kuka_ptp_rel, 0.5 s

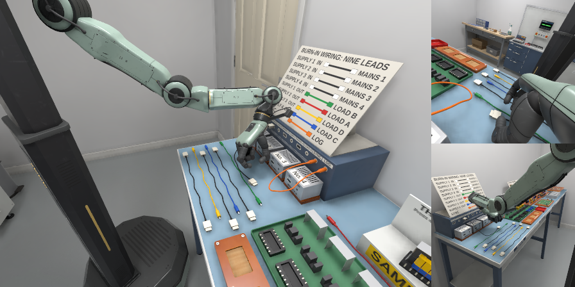R joints 51 44 46 -35 -115 152, 340 -544 68, -15 -32 -94, -91 41 0, 19, tips 22 30 129, 23 83 131, 8 53 89, -13 49 80. Torso joints 711. Base. Camera -209 -826 547, 64 55 -53, 63 -77 -4

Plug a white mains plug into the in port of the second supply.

PTP_REL {A1 -0.42, A2 -3.25, A3 0.54, A4 -0.01, A5 3.30, A6 0.43}
GRIP(13.1)
SET_thumb({thumb_x 0.3, thumb_y 2.3, thumb_z -0.6})
SET_index({index_x 0.5, index_y -2.7, index_z -1.5})
SET_ring({ring_x 0.0, ring_y 0.0, ring_z -1.1})
